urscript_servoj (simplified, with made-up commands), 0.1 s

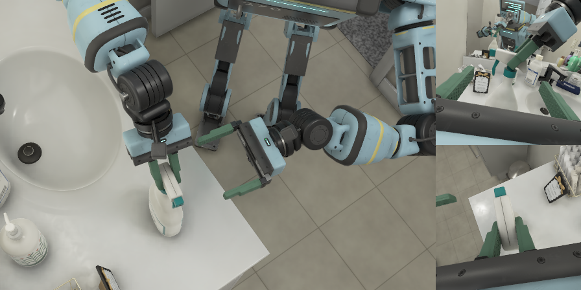R joints -17 141 56 96 113 -52 15, 617 -181 247, 44 29 -85, 56 -83 1, 24. L joints 94 22 -64 109 -157 30 -138, 571 -94 242, 56 -83 -1, -83 -56 -1, 110. Torso joints 350. Camera 970 -129 1262, -40 3 -92, -16 98 10
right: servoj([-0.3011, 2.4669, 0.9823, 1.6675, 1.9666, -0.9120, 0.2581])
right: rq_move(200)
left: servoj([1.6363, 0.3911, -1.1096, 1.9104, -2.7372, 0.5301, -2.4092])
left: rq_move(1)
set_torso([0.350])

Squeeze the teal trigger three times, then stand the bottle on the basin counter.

right: servoj([-0.3068, 2.4675, 0.9802, 1.6671, 1.9650, -0.9052, 0.2580])
right: rq_move(137)
left: servoj([1.6371, 0.3904, -1.1098, 1.9095, -2.7369, 0.5303, -2.4093])
